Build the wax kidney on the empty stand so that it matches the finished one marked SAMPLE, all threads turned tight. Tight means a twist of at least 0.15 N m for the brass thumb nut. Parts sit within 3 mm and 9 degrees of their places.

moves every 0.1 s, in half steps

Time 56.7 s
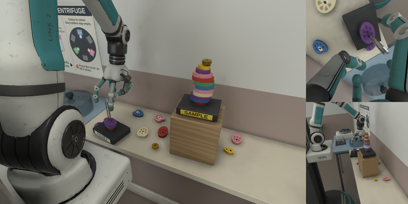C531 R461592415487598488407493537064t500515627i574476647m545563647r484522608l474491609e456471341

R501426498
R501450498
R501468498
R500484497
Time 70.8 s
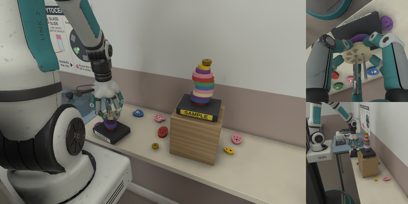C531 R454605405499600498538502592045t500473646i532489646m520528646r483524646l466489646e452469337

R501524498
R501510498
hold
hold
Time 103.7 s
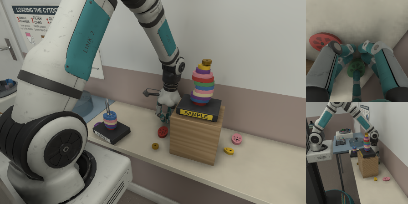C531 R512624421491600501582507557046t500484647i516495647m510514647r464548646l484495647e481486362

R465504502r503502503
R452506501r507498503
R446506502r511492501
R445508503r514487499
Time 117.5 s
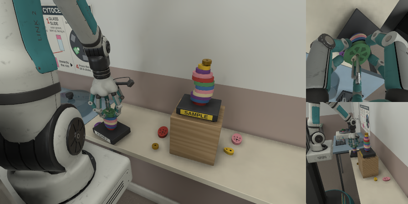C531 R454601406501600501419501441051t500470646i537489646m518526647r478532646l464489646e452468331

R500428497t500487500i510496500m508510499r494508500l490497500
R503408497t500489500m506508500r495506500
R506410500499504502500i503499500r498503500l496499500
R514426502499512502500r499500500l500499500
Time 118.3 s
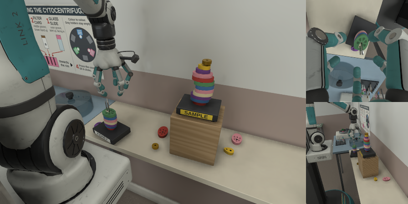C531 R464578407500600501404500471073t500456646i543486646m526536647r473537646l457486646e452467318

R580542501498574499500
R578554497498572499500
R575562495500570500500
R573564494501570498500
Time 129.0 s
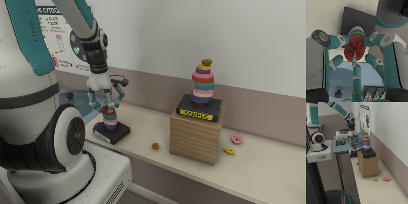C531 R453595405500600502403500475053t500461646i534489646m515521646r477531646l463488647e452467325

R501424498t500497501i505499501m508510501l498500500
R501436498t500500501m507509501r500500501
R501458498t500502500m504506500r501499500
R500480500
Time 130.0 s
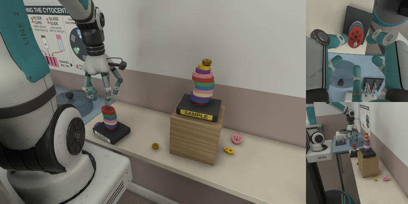C531 R453581405500600502403500475065t500459647i539488647m524533647r476533646l461488647e452467316

R535472493
R559454492500504500500
R580440494500506500500
R599432494500510500500
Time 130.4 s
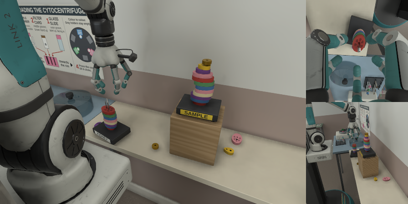C531 R462574404499600502403500477065t500459647i539488647m524533647r476533646l461488647e451467311

R606430492500514500500
R609430485498516499500
R610432477498518499500
R607436462500520497500
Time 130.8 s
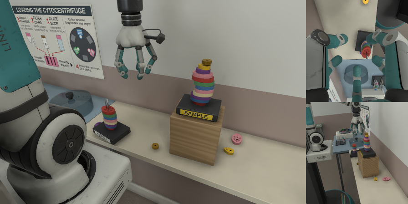C531 R487557401499600502401499489065t500459647i539488647m524533647r476533646l461488647e449467310

R602442444500520497500
R594450425498520499500
R589456413498520499500
R582464405498522499500
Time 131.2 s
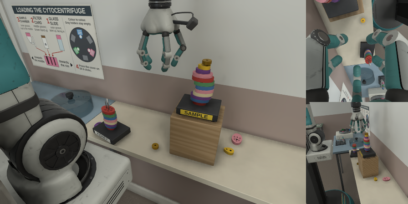C531 R508546386499600502400499504065t500459647i539488647m524533647r476533646l461488647e445467307

R581470401498522499500
R579480402498522499500
R583488408498524499500
R589498418498526499500
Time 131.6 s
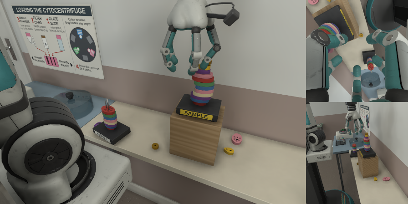C531 R525541366500600503402499520065t500459647i539488647m524533647r476533646l461488647e441468308

R597508430498528499500
R605522452498532499500
R613532474498534499500
R617542501498534499500
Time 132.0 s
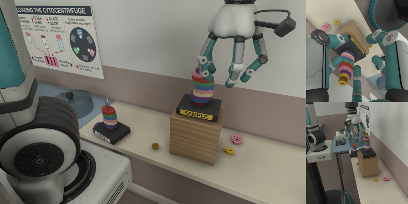C531 R543544355500600503408499539065t500459647i539488647m524533647r476533646l461488647e453467316

R614550520498532499500
R608556539498530499500
R601560551500530497500
R591564563500526497500
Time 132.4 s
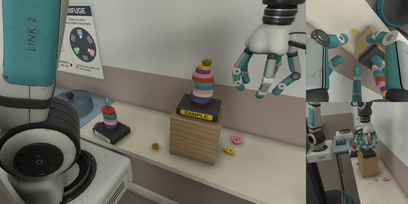C531 R570556361501600502421499562065t500459647i539488647m524533647r476533646l461488647e477471325

R579566571501520498500
R559576573501512498500
R537590571501508498500
R518606562
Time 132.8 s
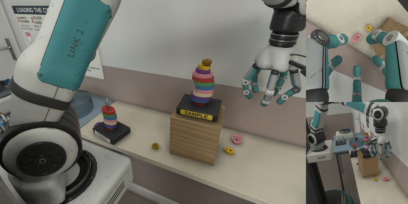C531 R584572376500600501428499570065t500459647i539488647m524533647r476533646l461488647e495480335

R503616552
R494614542
R489602532
R488582524
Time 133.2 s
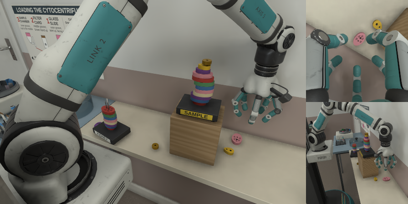C531 R584596385501600502429499570065t500459647i539488647m524533647r476533646l461488647e503488342

R489566519
R489554517
R490548512
R491542511
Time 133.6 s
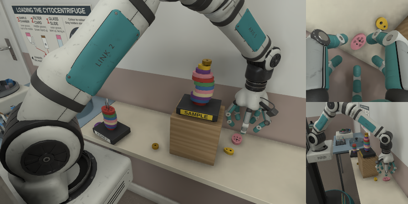C531 R582608389501600502429499570065t500459647i539488647m524533647r476533646l461488647e506492346

R492538509
R494532508
R493524505
R496512502
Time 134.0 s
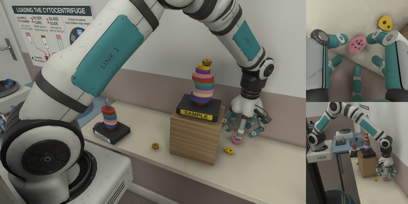C531 R581617391501600502429499570065t500459647i539488647m524533647r476533646l461488647e508495348

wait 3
R498498499
hold
R497498500
hold
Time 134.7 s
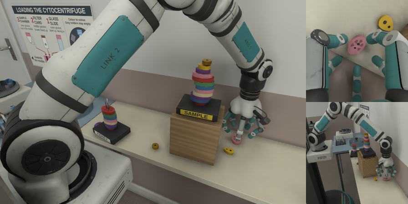C531 R581617391501600502429499570065t500459647i539488647m524533647r476533646l461488647e508496348

hold
hold
R497510497498498499500
R497524497
R498538499500500500500
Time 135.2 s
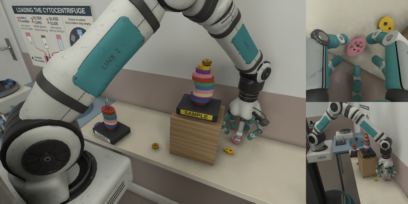C531 R580619391502600501428500569065t500459647i539488647m524533647r476533646l461488647e509497349

R498540499
R498532499
R498520499
R498510499
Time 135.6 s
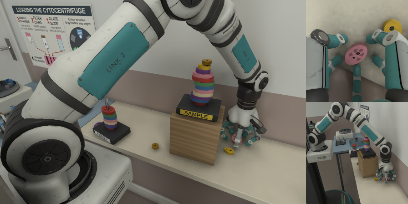C531 R580627391501600501428500570065t500459647i539488647m524533647r476533646l461488647e511500350

hold
Ri500499500
R498498499
Rt500502500i498500500m499499500r500499500l502500500
Rt500505500i495501500m497496500r502497500l505501500
Rt500505500
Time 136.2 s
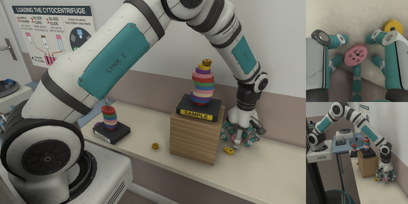C531 R580628391501600501428500570062t500462647i537488646m523532647r477532646l463488647e511500350

Rt500505500i495502500m497496500r503497500l505502500
Rt500505500i496502500m497496500r503497500l505502500
Rt500505500i496502500m497496500r502497500l505502500
Rt500505500i495501500m497496500r502496500l505502500
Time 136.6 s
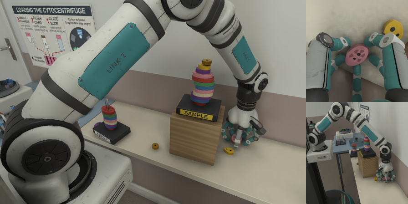C531 R580628391501600501428500570051t500468647i532490647m519527647r480529646l468490647e511500350

Rt500505500i495501500m497496500r502496500l502501500
Rt500505500i500499500m497496500r499500500l500500499
Rt500505500m497496500r499501500l500500499
Rt500505500m497496500
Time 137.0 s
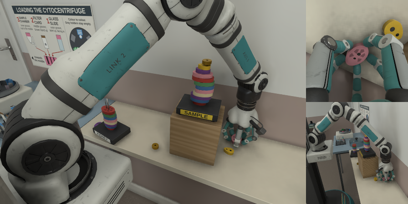C531 R580628391501600501428500570044t500474647i531490647m516523647r480528647l469490647e511500350

Rt500505500m497496500
Rt500501499i499501499m499498499r501499499
Rt500505497i492503497m495493496r505493497l509503497
Rt500510495i485505494m491487492r509487494l515505494
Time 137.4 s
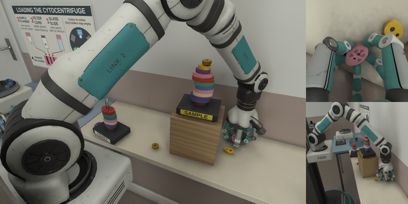C531 R580628391501600501428500570039t500477646i529490646m515521647r481527646l470490646e511500350

Rt500513493i482506492m489484490r511484492l519507491
R498494499r510486494l517507492
R498478499t500512494
R498464499r509485494
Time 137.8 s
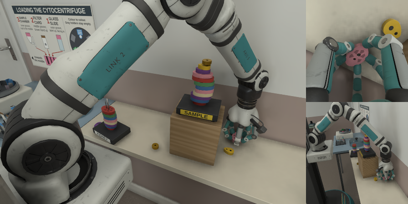C531 R580625391502600502428500570037t500478646i529490646m514521646r482527646l471490646e511499350

R498460499t500507497i489504496m493488494r505490496l511505496
R498468499
R498480499l511506496
hold
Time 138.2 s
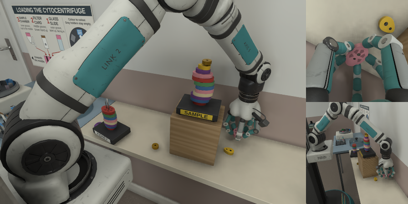C531 R580620391501600501428500570038t500478646i529490646m514521646r481527646l471489646e509496349

hold
hold
R501482496500498500500
R505462491500496500500
R513448482501492498500
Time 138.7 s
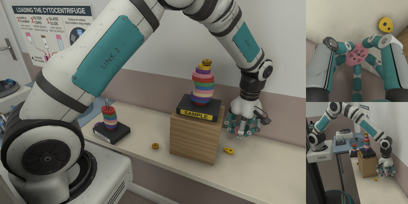C531 R581616390501600501427500569038t500478646i529490646m514521646r481527646l471489646e508495347

R516440472500488500500
R518432457500480500500m494488494l511507495
R519424443500472500500
R511418431500464500500
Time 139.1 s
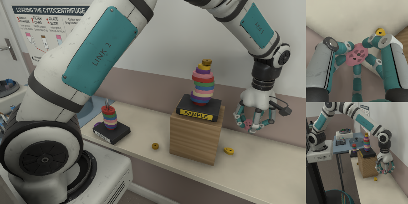C531 R585602382501600502418500557038t500478646i529490646m515521646r481527646l471490646e504489341

R500414425500458500500
R482414425500458500500t500509496i487504495m493486493r506488495l513508494
R464416428500460500500t500510495i485505493m492485492r507486494l514508493
R443416437499462502500t500512494i483506493m491484491r508484493l516509492
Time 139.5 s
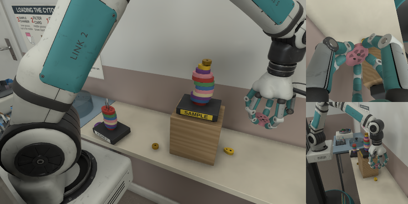C531 R583586368501600503406500533038t500478646i529490646m515521646r481527646l471490646e494479331

R428418445499466502500
R416420453499470502500
R407424461499472502500
R402424470500474500500
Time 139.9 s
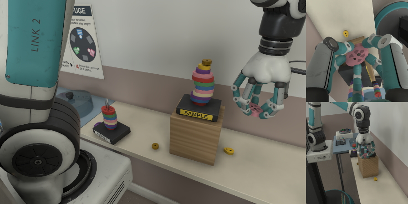C531 R565567356500600503400500506038t500478646i528490646m515521646r482527646l471490646e474470323

R399426478500476500500
R396430491499476502500
R396436506500474503500
R399444527500474503500
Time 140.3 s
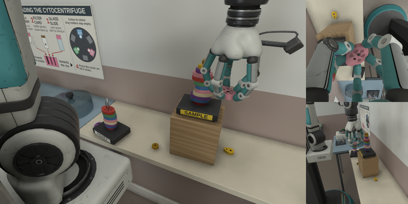C531 R543552353500600503401501487038t500478646i528490646m515521646r482527646l471490646e451467315

R403454547499476502500
R411468569499476502500
R415482586500474503500
R422496596500476503500
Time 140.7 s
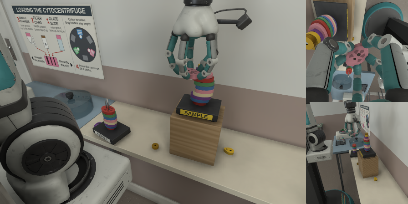C531 R525545364500600502404501471038t500478646i528490646m515521646r482527646l471490646e441468308

R424506600500478503500r507484493
R421516601500480503500
R418524595502482501500
R411532587502484501500
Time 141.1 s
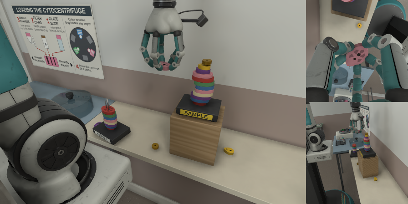C531 R506548387499600501411500454037t500478646i528490646m515521646r481527646l471490646e446467307

R405538577502486501500
R398546563502488501500
R391552549503490503500
R388556537503492503500i484507492r506483493
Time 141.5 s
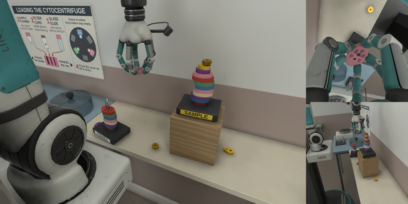C531 R484557401499600501416500446037t500478646i528490646m515521646r481527646l471490646e449467309

R389558527502492501500
R394562518502494501500
R404564511500496503500
R425562505
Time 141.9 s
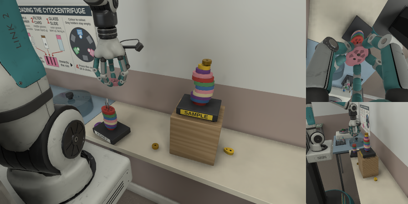C531 R462570405499600501419499442037t500478646i528491646m514521646r481527646l471490646e451467312

R445556503
R469542500502500501500
R487528500
R497514497m492483490l515510492
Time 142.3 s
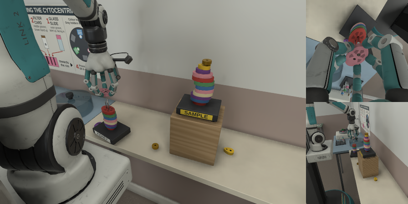C531 R454580406498600501419499441037t500478646i528491646m514521646r481527646l471490646e452467317

hold
hold
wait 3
R503498500
hold
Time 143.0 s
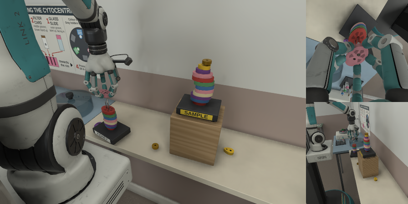C531 R454581406498600502419499441037t500478646i528491646m514521646r481527646l471490646e452467317

hold
hold
R503508497i484505492m492483491l515511492
R503516497
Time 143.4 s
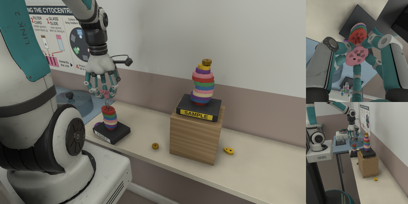C531 R454582406498600501419499441037t500478646i528490646m514521646r481527646l471490646e452467317

R503516497
R503512497
R503510497
R501510498
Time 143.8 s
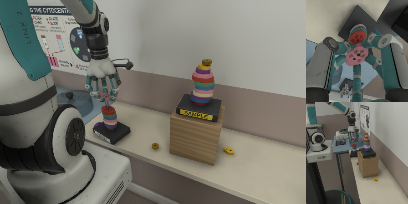C531 R454585406498600501419499441037t500478646i528490645m514520646r481527646l471490646e452467319

R501512498
R501516498
R501516498
R501516498
